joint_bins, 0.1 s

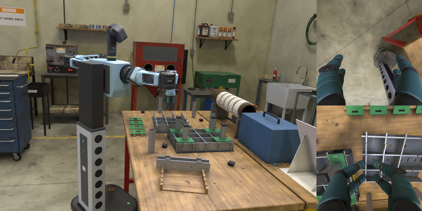R joints 59 94 -58 139 91 -87 -9, 323 -311 184, 2 2 -100, 58 82 3, 15, tips 19 -15 131, 19 16 131, -19 16 131, -19 -15 131. L joints 81 118 -75 119 -83 95 -64, 272 508 232, 0 0 -100, 41 -91 0, 112, tips 19 66 131, 19 -66 131, -19 -66 131, -19 66 131. Torso joints 773. Base. Camera -868 -1456 619, 67 70 -25, 74 -68 6

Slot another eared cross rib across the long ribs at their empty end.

138 148 118 128 135 130 110 35 128 128 128 128 128 128 128 128 128 128 128 128 128 128 128 128 128 128 128 255 128 128 128 128 128 128 128 128 128 128 128 128 128 128 128 128
